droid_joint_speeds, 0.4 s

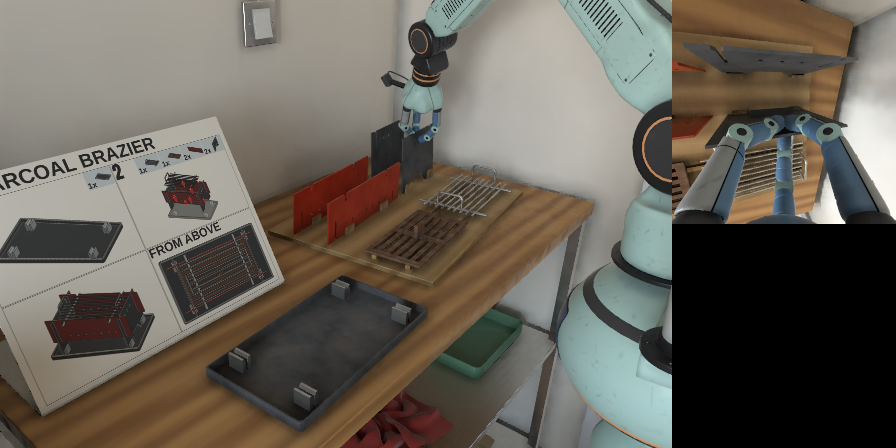R joints 24 41 85 -14 31 99, 590 -305 131, 26 -28 -93, -39 -90 16, 4, tips 0 -8 148, 8 5 147, -12 7 147. Torso joints 321. Base. Camera -95 831 525, 57 -70 -43, -77 -63 1

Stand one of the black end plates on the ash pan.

[0.00, 0.00, 0.00, 0.00, 0.00, 0.00, 0.80, 0.000, 0.061, -0.045, -0.071, -0.039, -0.065, 0.077, -0.045, -0.060, 0.000, 0.000, 0.000, 0.000]
